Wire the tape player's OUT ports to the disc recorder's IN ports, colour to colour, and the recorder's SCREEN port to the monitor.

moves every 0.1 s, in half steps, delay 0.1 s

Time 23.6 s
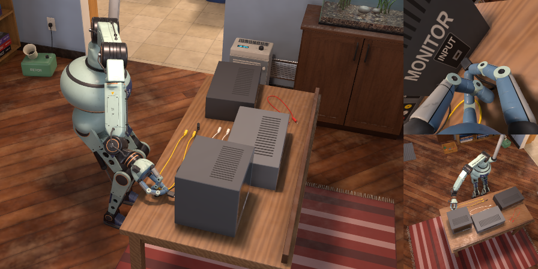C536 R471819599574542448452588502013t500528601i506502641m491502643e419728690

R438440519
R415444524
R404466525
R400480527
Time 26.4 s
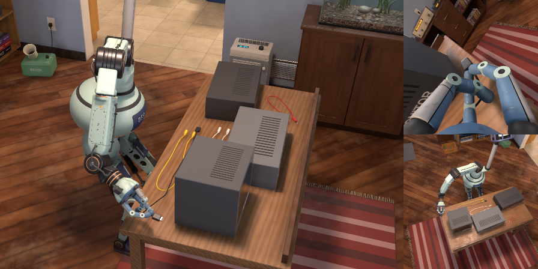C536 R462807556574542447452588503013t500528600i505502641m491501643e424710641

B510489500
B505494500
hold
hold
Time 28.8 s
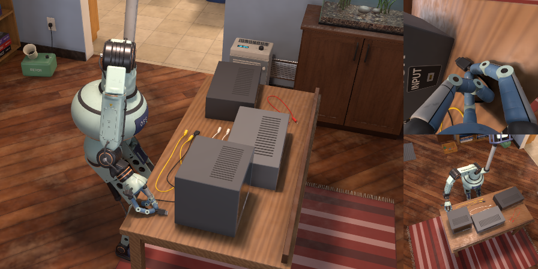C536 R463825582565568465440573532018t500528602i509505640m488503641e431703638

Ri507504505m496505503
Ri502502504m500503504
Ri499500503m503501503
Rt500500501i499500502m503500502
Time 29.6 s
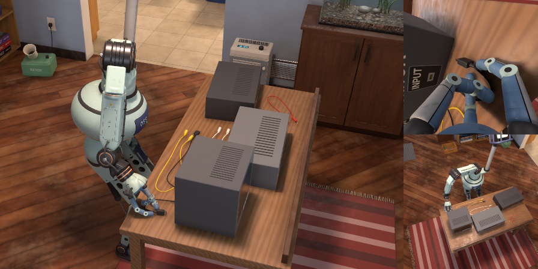C536 R463825582565568465440573532027t500528601i517509646m485508647e431703638

Rm499507499
R500498500500494500500m495509498
R498492498500484498500m494507498
R498488498498476498500m492505499
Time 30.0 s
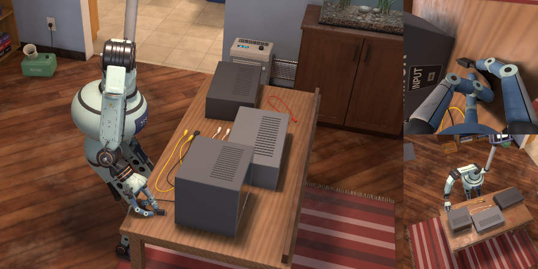C536 R463825582565568467440573531028t500528602i517509646m486511646e431703638

R498486498497472497500m495499501
R498484500499472496500i500500501m501495502
R498484500499474496500m504495502
R512484494499480496500
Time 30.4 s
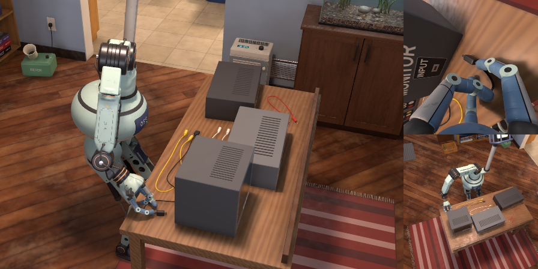C536 R463822582572566479437575518032t500528602i517509646m479513646e427704637

R531482489500490498500m503498500
R533494489
R518516494
R504522493
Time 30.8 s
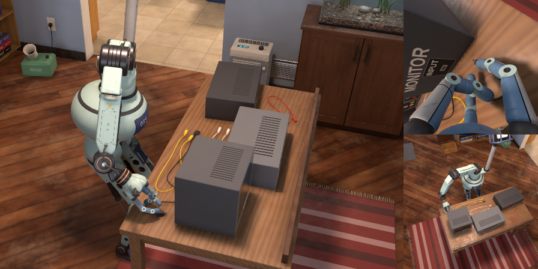C536 R468819581575565486436576512029t500528602i517509647m483510647e429705637

R498510483i500502500
R499502479500500500500i501509502
R499500477i502514503
R497502477i502516503
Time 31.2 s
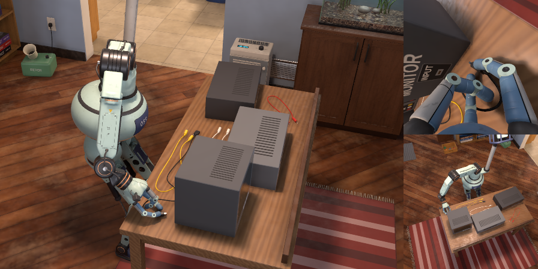C536 R468821577575565486436576512027t500528602i516507646m483510647e429709635

R497506477i501503501
R494504482i500494499
R487498493i499491499
R472490506i499494499
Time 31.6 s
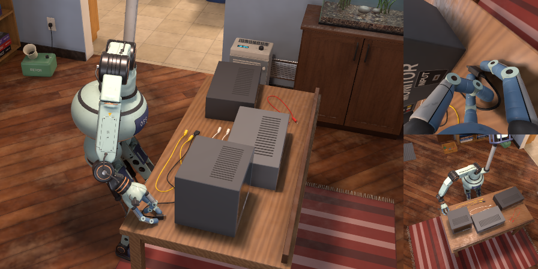C536 R468822573575565486436576512031t500528602i518516648m483510647e428712634

R449484517i499497499
R451484516
R474492508
hold
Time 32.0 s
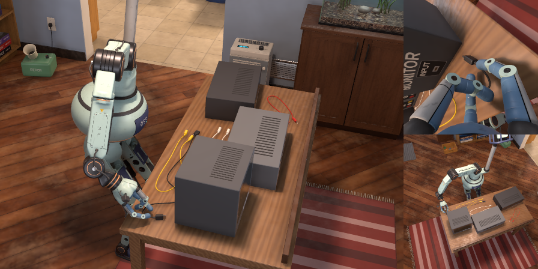C536 R459819575575564485437576512028t500528602i516510647m483510647e423708635

hold
R509504496488494508500
R518506492474490515500
R522510493469488520500
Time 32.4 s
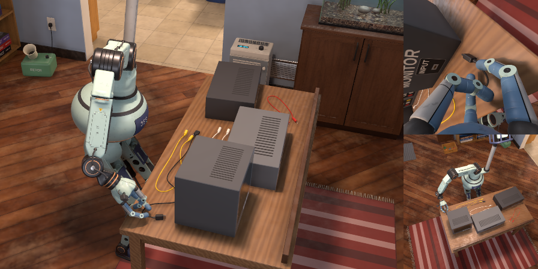C536 R459819575574566485435575508028t500528602i516510647m483510647e423708635

R522514495471488520500
R515522497480490514500
R511524498490494508500
R506516499495498505500
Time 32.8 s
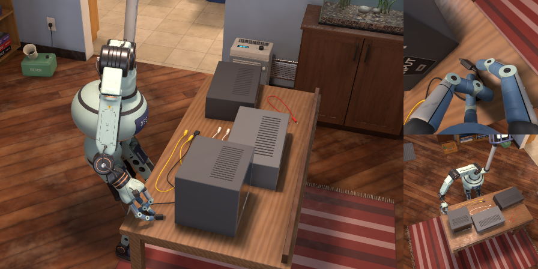C536 R463823574567571477426566488028t500528602i516510647m483510647e429706636

hold
Rm497504502
Rm496506502
Ri493495500m498504502
Ri487492494m508497500
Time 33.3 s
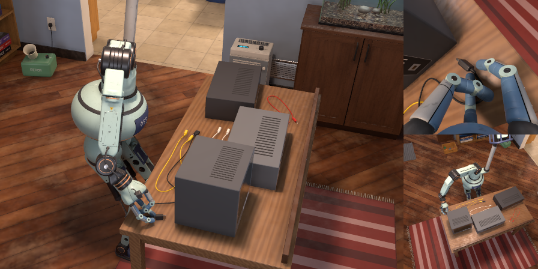C536 R464825574565572476424564485026t500528602i516510647m485507646e430707636

R500504500i486492493m513494494
Ri487493493m512494494
Ri487494492m510496494
Ri486496492m510497495
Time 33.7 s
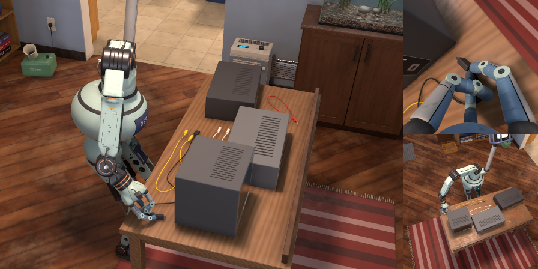C536 R464825573565572476424564485015t500528602i507502643m490504645e430707636

Ri488498493
Ri489500495m511498495
Rt500500498i490500495
hold
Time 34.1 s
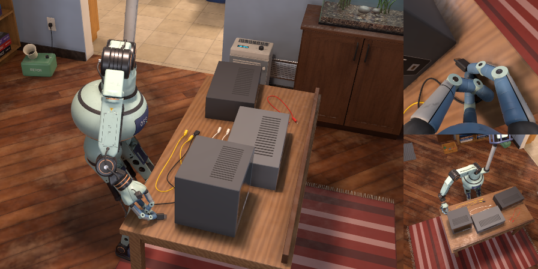C536 R464825574565572476424564485014t500528602i505499642m489503645e430707636

hold
Ri508505501m493504499
Ri507504500
Rt500500501i508504500m492504499
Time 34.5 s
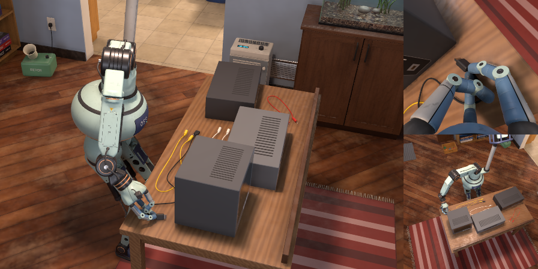C536 R464825574565572476424564485017t500528600i507501642m487505644e430707636

Ri510506502m491506500
Rt500500502i507505503m489508502
Ri504503502m488510504
Rm491509505
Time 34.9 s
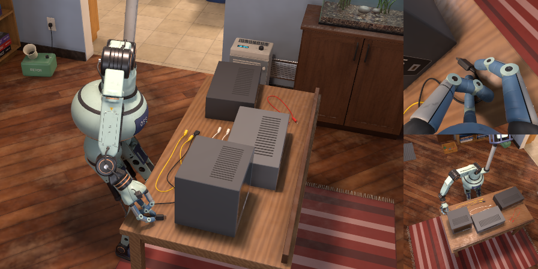C536 R464825573565572476424564485029t500528602i517507644m481507643e430707636

Rt500500498i500500501m496508504
Rt500500497m500506503
Rm503506503
Rm504506503
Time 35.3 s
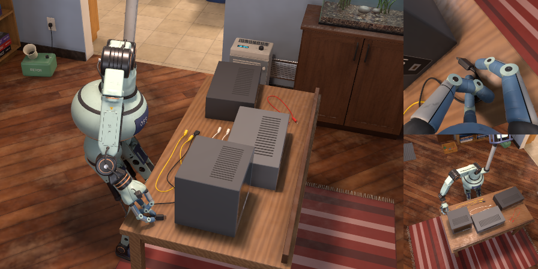C536 R463824574565572477424564486029t500528600i518507645m481508645e430707636

Rt500500501
R500498498m500507502
R500470498t500500502m496507502
R500436500t500500502m492505501
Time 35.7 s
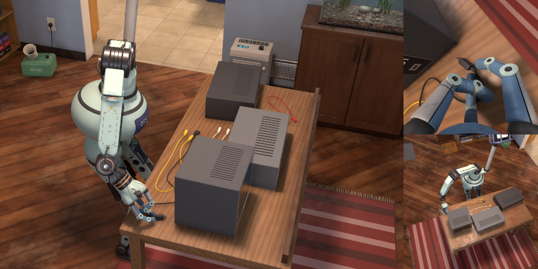C536 R463824574565572477424564486028t500528601i518507645m485511646e430707636

R500420500i499501500m496498499
R500424500i499501501m500496499
R500454500i499502501m503496500
R500486500m503498500
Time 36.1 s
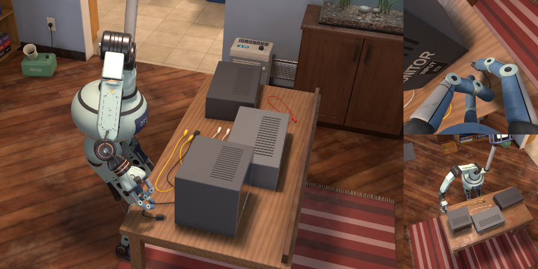C536 R464808574565572476424564485030t500528602i517508646m481511646e430695642

Ri500501501
hold
Rm501500500
B498498500
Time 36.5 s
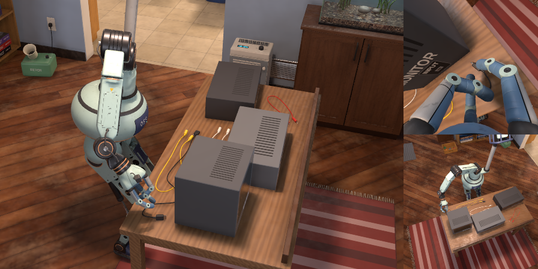C536 R464807574565572476424564485029t500528603i517510647m483510646e430694643

B496494500
B494490500
B492485500
B490481500
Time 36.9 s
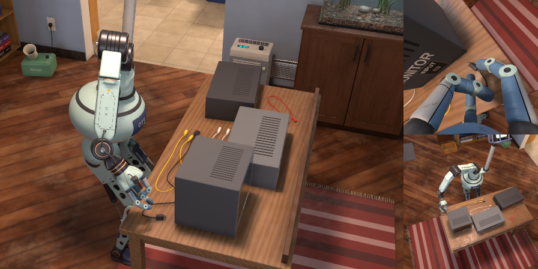C536 R461807571565572476424564485029t500528602i517510647m483510646e428694641

B487478501
B485474501
B484471501
B482468500
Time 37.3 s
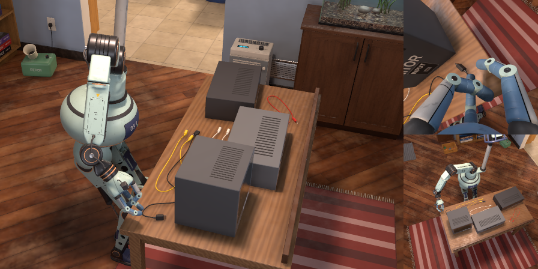C536 R453807563565572476424564485029t500528603i517510647m483510646e420694633

B481467500
B480465501
B480463501
B479462501
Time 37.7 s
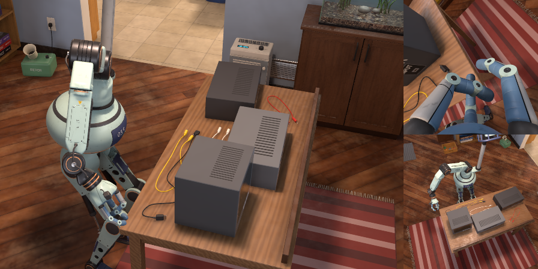C536 R440807551565572476425564485029t500528602i517510647m483510646e408694622

B479462500
B479464500
B479464501
B480465501
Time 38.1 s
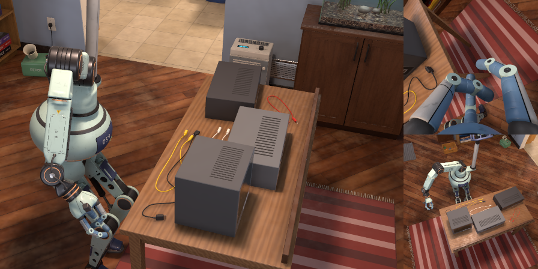C536 R427807538566572477425564485029t500528602i517510647m483510646e394694608

B481467501
B483469500
B484472500
B486475500
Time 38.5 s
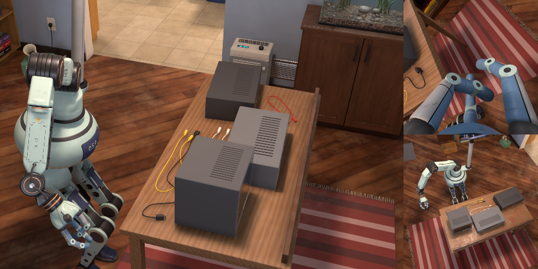C536 R415807526566572477425564485029t500528603i517510647m483510646e382694597

B488478501
B490482501
B492486500
B494490500
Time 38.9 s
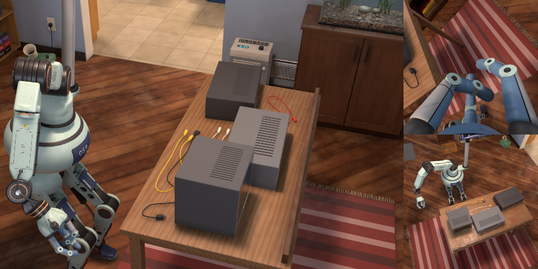C536 R408807519566572477425564485029t500528602i517510647m483510646e374694589

B497494500
hold
B499496500
B497490500
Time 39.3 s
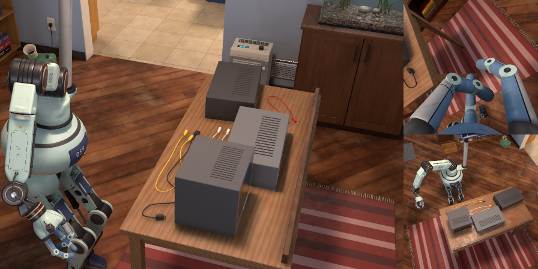C536 R407807517566572477425564485029t500528603i517510647m483510646e372694586

B496483500
B495477500
B493473500
B492470499
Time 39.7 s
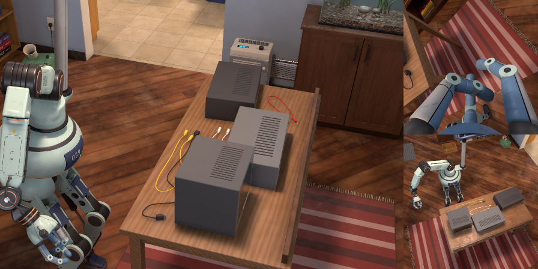C536 R403807510566572477425564485029t500528602i517510647m483510646e369694580

B492467499
B492465500
B492465500
B492466499
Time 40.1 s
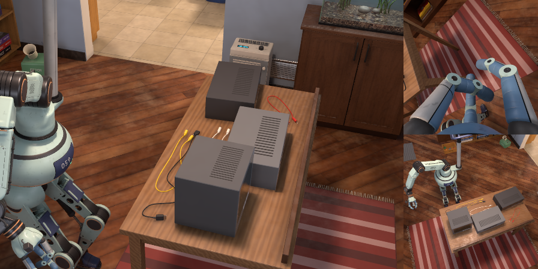C536 R395807497566572477425564485029t500528603i517510647m483510646e361694568

B492469499
B493471500
B494475500
B495480500
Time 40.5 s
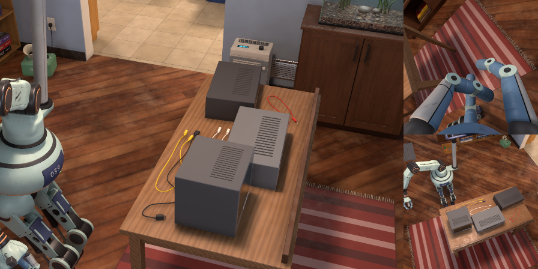C536 R387807484566572477425564485029t500528602i517510647m483510646e354694555

R502498502 B496486500
B498492500
hold
hold
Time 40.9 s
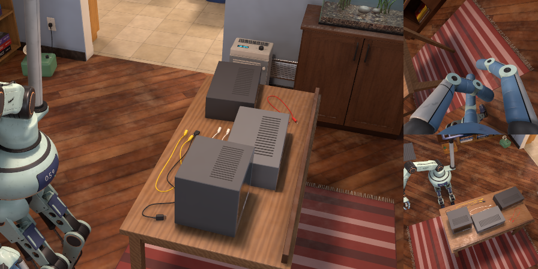C536 R384807480566572477425564485029t500528602i517510647m483510646e350694549

hold
hold
hold
R529502533507498497500
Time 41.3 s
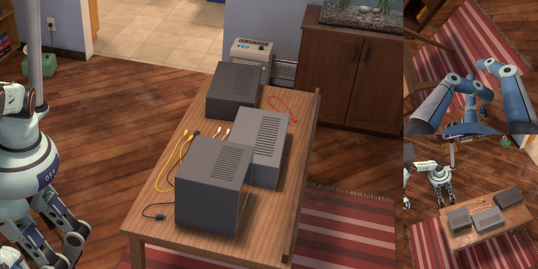C536 R385807480566572477425564485029t500528603i517510647m483510646e351694549

R558502569512496494500
R568502581514494493500
R566502580516494493500
R566504579515494495500
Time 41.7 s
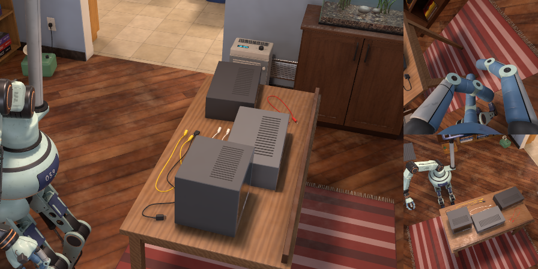C536 R397808494569571485428568489029t500528602i517510647m483510646e356691552

R568504579515494495500
R568502581517494496500
R566502580517494496500
R568504581517494498500
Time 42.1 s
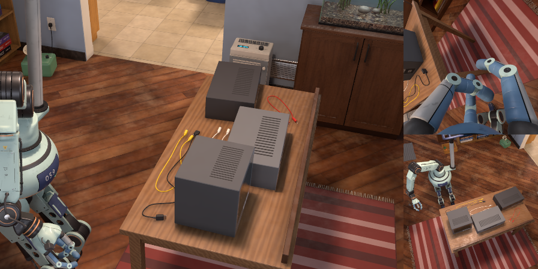C536 R412808512571570496430571494028t500528603i517510647m483510646e365688556

R568504579517494498500
R568502579517494498500
R566502579517494498500
R568504581518494500500
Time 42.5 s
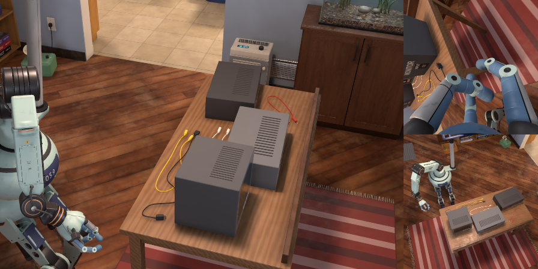C536 R427809530572569507431573501029t500528602i517510647m483510646e374687561

R568504581518494500500
R568502581516494502500
R568502579516494502500
R568506579518494502500
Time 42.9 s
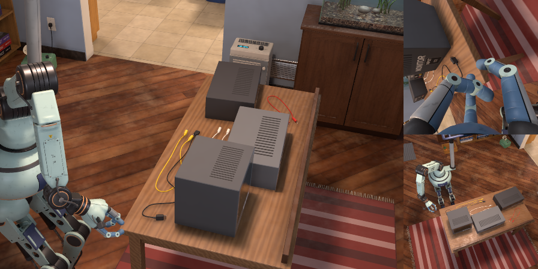C536 R442809548571568519430571507029t500528603i517510647m483510646e384687567

R567514577518494502500
R563532566514494503500
R554548551510496502500
R533534528
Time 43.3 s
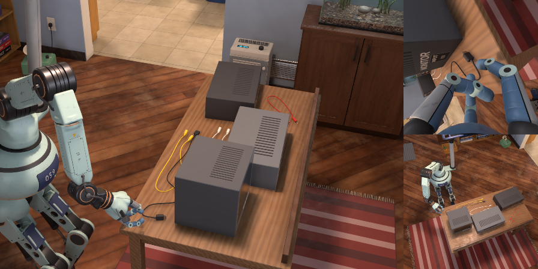C536 R456815564568567530428568512029t500528602i517510647m483510646e395691573

R510512508
hold
hold
R512514519500498500500
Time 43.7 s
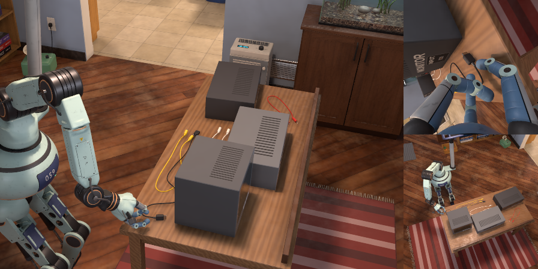C536 R459818566568566531428568513029t500528602i517510647m483510646e399695573

R524528538502496498500
R522532530
R512526511
R504516501
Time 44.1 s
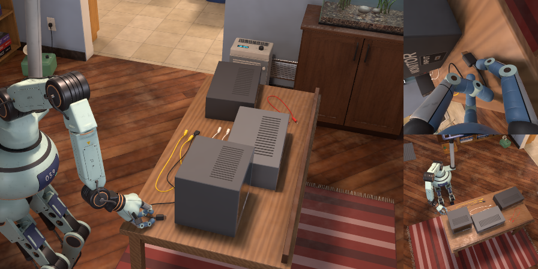C536 R463823572568566533428569512029t500528603i517510647m483510646e403699574

R500506500i500501500
Ri502504501
Ri503507502
R500502500500500500500i501505502m508496501
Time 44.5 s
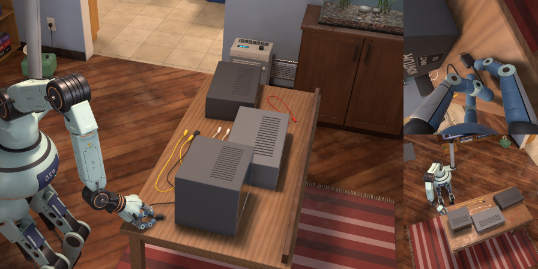C536 R463824572568566532428569512027t500528602i515507646m483510646e404700574

Ri491498500m513492495
Ri486494494m514492493
Rm513493492
Ri490496494m513493492
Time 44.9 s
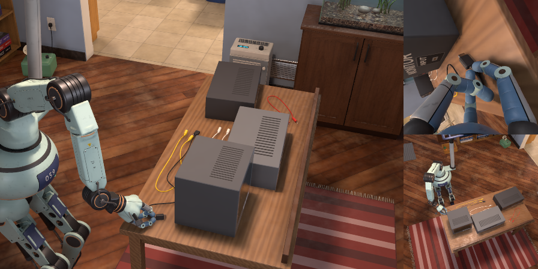C536 R463825572568566532428569512015t500528603i510505645m493503643e404700574

R500500500i490497495m515495491
Ri489498495m513496492
Rt500500498m512498493
Rt500500497
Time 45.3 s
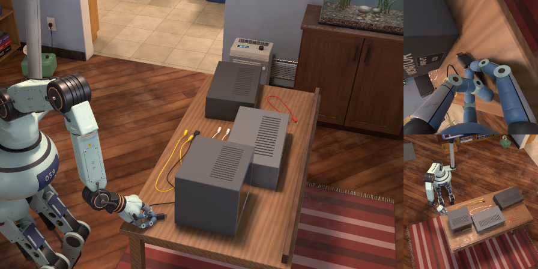C536 R463825572568566532428569512013t500528601i510502645m495500642e404701574

hold
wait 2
R502476500492500506500
R502452502487502513500
R503452507481502518500
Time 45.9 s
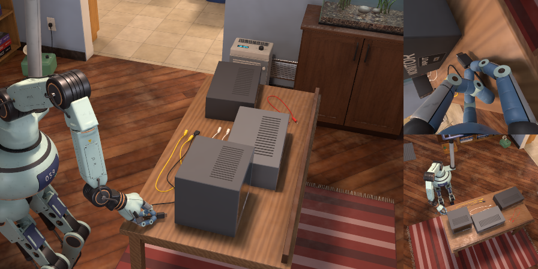C536 R463821572566569530426567509013t500528600i510502645m495500642e403698575

R505462505478502524500
R505464505476504523500
R505466507475506521500
R504466511473508521500
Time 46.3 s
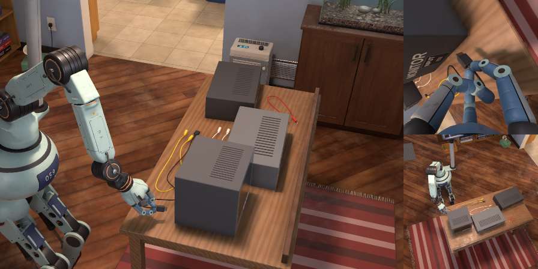C536 R463813573555582516417555502013t500528600i510502645m495500642e401684587

R505466513473508519500
R504468517472506516500
R505470522470506514500
R508472528466508513500
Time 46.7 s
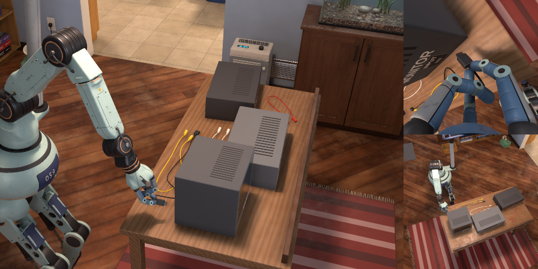C536 R464806575544590495410543495013t500528600i510502645m495500642e398675599

R506478536465508511500
R505486542465506509500
R507492543466504505500
R507498543467502503500
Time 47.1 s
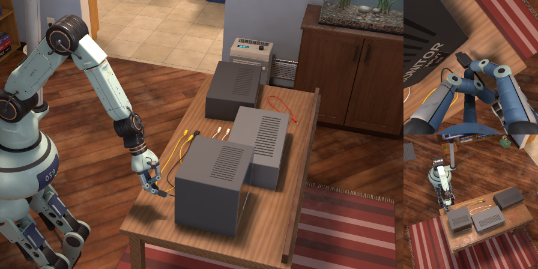C536 R465801582536588469407535490013t500528600i510502645m495500642e398671611

R507502543465502500500
R507506541466502496500
R507512541466500494500
R508516537467498493500
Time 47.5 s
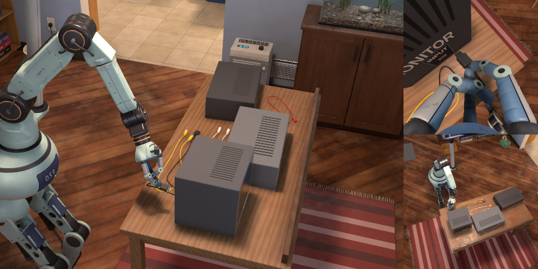C536 R467801590537577448407532482013t500528600i510502645m495500642e404674622

R509522533467498491500
R508526526468498489500
R509532523466496486500
R509534516469496483500
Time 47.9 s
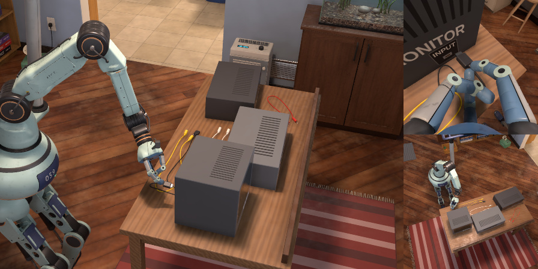C536 R469806597543559431410533472013t500528600i510502645m495500642e413684632

R508536510471496481500
R509542506477498485500
R510548502484498488500
R511544498491500494500
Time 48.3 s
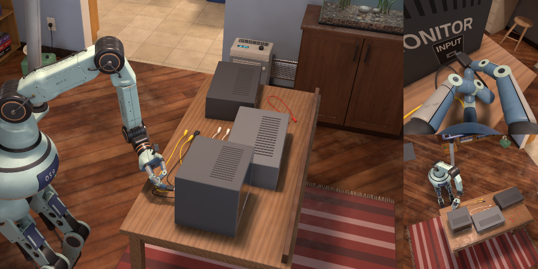C536 R471814599551539423415537463013t500528600i510502645m495500642e424702639

R509536496
R505520497
R502506500
hold
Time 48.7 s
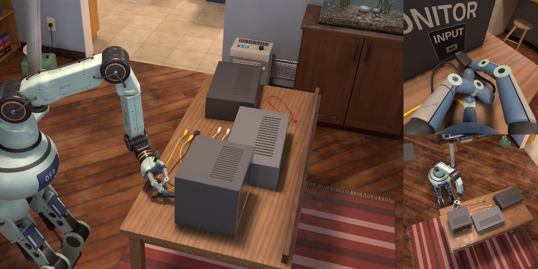C536 R473820598551536422416538462013t500528600i510502645m495500642e428711640

R500500500
R502500498
R513498499500508508500
R525496499498514516500
R523496499499510512500
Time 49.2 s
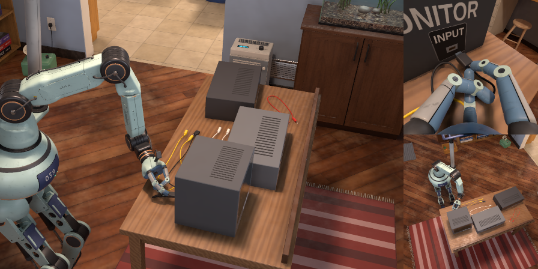C536 R474820598548537421414536464013t500528600i510502645m495500642e428711640

R515500497
R509500496
R507500497
R511500498
